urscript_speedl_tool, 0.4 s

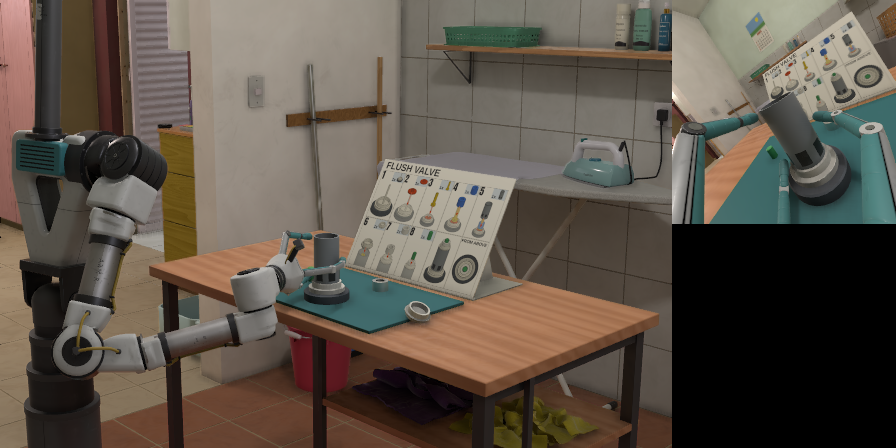R -40 565 2171, 44 2 90, 44 87 -23, 92, tips 0 -51 199, 48 28 199, -44 25 199. Base. Camera 671, 0 22 98, 100 0 0

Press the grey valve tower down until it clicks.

speedl(in_tool([0.040, -0.065, -0.058, -0.51, -0.29, -0.01]), a=5)
rq_move(124)
set_thumb([0.000, 0.000, 0.000])
set_index([-0.006, -0.002, 0.000])
set_middle([0.000, 0.000, 0.000])
set_base([0.000, 0.000, 0.000])
